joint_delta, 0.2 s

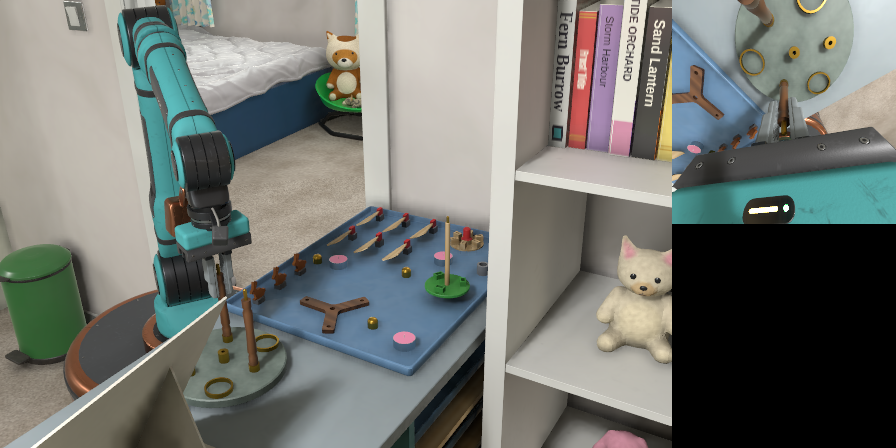R joints 38 0 106 0 74 168, 522 -365 903, 0 0 -100, -45 -89 0, 14. Camera 1266 -1148 1494, -49 76 -42, 85 52 -6

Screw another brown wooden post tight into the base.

R500501500500500505515
